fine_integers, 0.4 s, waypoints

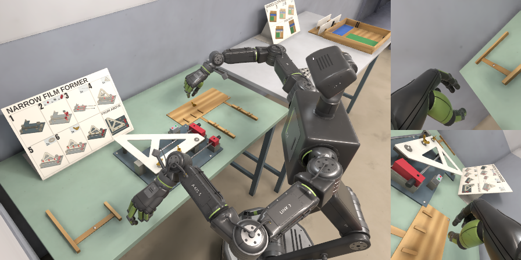R 525 -383 125, 25 -7 -97, 68 73 12, 5, tips 15 33 125, 15 61 125, 6 43 74, -10 40 66, -21 39 59. L 585 338 138, 9 16 -98, -71 -68 -18, 43, tips 15 -18 124, 24 -75 126, 6 -76 125, -10 -40 66, -21 -39 59. Base. Camera 389 834 980, 6 -74 -67, -99 -13 5
52466,-38337,12477,10748,26775,400,458,1476,3269,12454,1545,6136,12549,615,4319,7372,-989,4014,6608,-2146,3949,5943,58452,33799,13827,-27204,11531,-352,4275,1482,-1785,12414,2364,-7546,12564,586,-7575,12522,-975,-3998,6588,-2147,-3936,5916,0,0,0

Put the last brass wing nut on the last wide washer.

52412,-46312,5669,10170,29680,-58,447,1475,3279,12454,1486,6161,12532,609,4324,7388,-995,4007,6550,-2126,3951,5955,58450,33796,13817,-27210,11530,-349,4254,1436,-1773,12414,2366,-7533,12565,563,-7636,12523,-986,-3985,6635,-2085,-3901,5927,-2,1,4
